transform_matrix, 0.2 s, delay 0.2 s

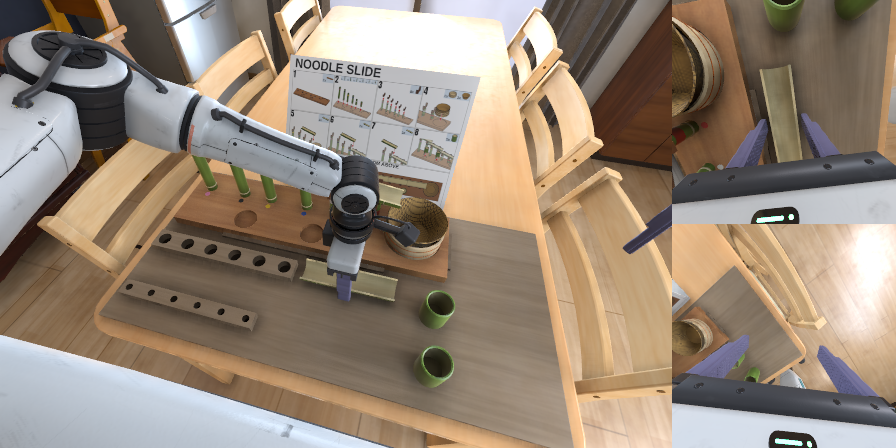R 389 -343 972, 0 0 -100, -72 -70 0, 128. L 423 63 741, 0 0 -100, -100 2 0, 62. Base. Head 14 52. Camera 143 18 1279, 60 15 -79, 24 -97 0
right matrix: 0.699 -0.715 0.002 0.389 -0.715 -0.699 -0.001 -0.343 0.002 -0.001 -1.000 0.972; gripper: 0.128
left matrix: -0.016 -1.000 -0.001 0.423 -1.000 0.016 0.001 0.063 -0.001 0.001 -1.000 0.741; gripper: 0.062
base: 0.000 0.000 0.000
head: 0.246 0.907

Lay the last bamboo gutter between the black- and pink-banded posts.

right matrix: 0.699 -0.716 0.002 0.389 -0.716 -0.699 -0.001 -0.342 0.002 -0.001 -1.000 0.972
left matrix: -0.016 -1.000 -0.001 0.423 -1.000 0.016 0.000 0.063 0.000 0.001 -1.000 0.742; gripper: 0.036
head: 0.247 0.905
